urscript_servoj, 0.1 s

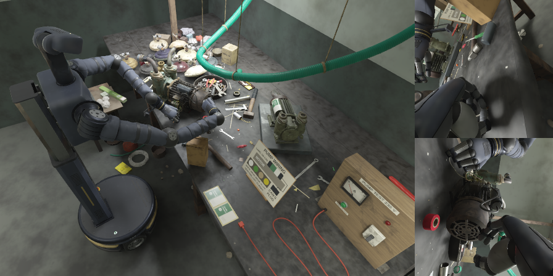R joints 57 19 -47 36 128 -61 -154, 737 -103 894, 74 49 -46, -43 87 24, 26, tips 15 26 125, 24 67 125, 6 67 126, -10 41 66, -21 39 59. L joints 70 29 -110 95 22 -31 35, 538 26 759, 35 8 -93, -40 91 -7, 0, tips 17 -36 106, 19 -52 108, 7 -44 68, -10 -41 61, -21 -40 55. Torso joints 691. Base. Camera 33 -1117 1932, 37 57 -73, 83 -55 0
servoj([0.9944, 0.3322, -0.8131, 0.6309, 2.2376, -1.0614, -2.6945]) # right
rq_move(186) # right
set_thumb([0.015, 0.026, 0.125]) # right
set_index([0.024, 0.067, 0.125]) # right
set_middle([0.006, 0.067, 0.126]) # right
set_ring([-0.010, 0.041, 0.066]) # right
set_little([-0.021, 0.039, 0.059]) # right
servoj([1.2248, 0.5078, -1.9170, 1.6556, 0.3793, -0.5415, 0.6110]) # left
rq_move(255) # left
set_thumb([0.017, -0.036, 0.106]) # left
set_index([0.019, -0.052, 0.108]) # left
set_middle([0.007, -0.044, 0.068]) # left
set_ring([-0.010, -0.041, 0.061]) # left
set_little([-0.021, -0.040, 0.055]) # left
set_torso([0.691])
set_base([0.000, 0.000, 0.0000])

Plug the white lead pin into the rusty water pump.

servoj([0.9965, 0.3304, -0.8123, 0.6238, 2.2386, -1.0653, -2.6973]) # right
set_thumb([0.015, 0.027, 0.125]) # right
servoj([1.3334, 0.4731, -2.0412, 1.5796, 0.6757, -0.3618, 0.5399]) # left
set_thumb([0.019, -0.040, 0.105]) # left
set_index([0.019, -0.050, 0.107]) # left
set_base([0.000, 0.000, -0.0003])
